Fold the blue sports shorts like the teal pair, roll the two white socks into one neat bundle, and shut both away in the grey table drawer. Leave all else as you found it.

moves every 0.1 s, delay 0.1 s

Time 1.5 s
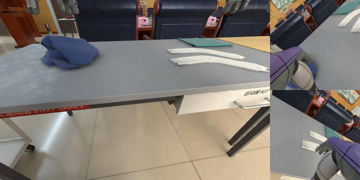C536 R556496319500600500514500599096t515488623i521606624m504606625r487607622e600496263 L460497329500600500486500401096t515512623i521394624m504394625r487393622e406500284 E508536

hold
R500498500 L500499500
R500495499e499496501 L500495499e503499503
R499490499e498492500 L500489499e505496505
R500485499e498487499 L500484499e505491504
R500481499e498483498 L500481499e505487502
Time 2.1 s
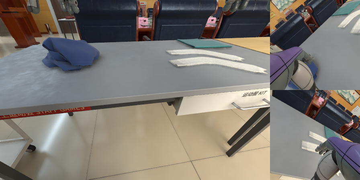C536 R556496320500600500514500599096t515488623i521606624m504606625r487607622e600496264 L460496329500600500486500401096t515512623i521394624m504394625r487393622e408502287 E508536

R500476499501500500500e497478496 L500477499501500500500e505482500
R500473499e495477497 L500474499e506479499
R500475499e495477497 L500474499e505479498
R500478500e497478496 L500478500e504480498
R500480500e498479496 L500481500e502481497
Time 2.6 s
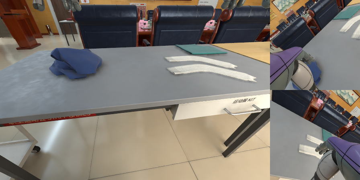C536 R557494324500600501514499599096t515488623i521606624m504606625r487607622e598497267 L461495333500600501486501401096t515512623i521394624m504394625r487393622e411503290 E508536

R500480500e498479496 L500480500e502481497
R500479500e498478495 L500479500e502480497
R500481500e499479495 L500481500e502481497
R500481500e498480496 L500480500e502481497
R500480500e498480496 L500480500e502482497
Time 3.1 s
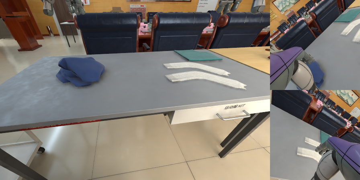C536 R557496328500600501514499599096t515488623i521606624m504606625r487607622e598499269 L462497338500600501486501401096t515512623i521394624m504394625r487393622e413507293 E508536

R500481500e498480496 L500481500e502482497
R500482500e498481496 L500483500e502484498
R500483501e499482497 L500483501e502484498
R500481501e498480497 L500481501e502481498
R500479500e498478496 L500479500e502479497
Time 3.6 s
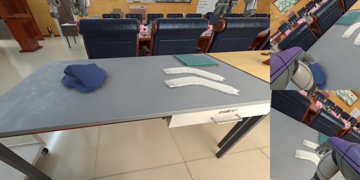C536 R558498332500600501514499599096t515488623i521606624m504606625r487607622e597500270 L462499341500600501486501401096t515512623i521394624m504394625r487393622e415509296 E508536

R500480500e498479496 L500480500e503481498
R500482501e498481497 L500481501e502482498
R500482501e498481498 L500481501e502482498
R500479501e498479497 L500480501e503480498
R500479500e497478497 L500480500e503480498
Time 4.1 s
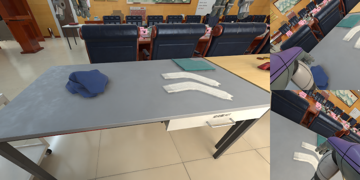C536 R558498335500600501514499599096t515488623i521606624m504606625r487607622e596499272 L462499344500600501486501401096t515512623i521394624m504394625r487393622e417509297 E508536

R500481500e498480497 L500481500e503481498
R500482500e498482498 L500482501e502482498
R500483501e498482498 L501483501e502482498
R500484501e498483498 L501484501e502483499
R500488501499500500500e500486499 L500488501499500500500e500487499
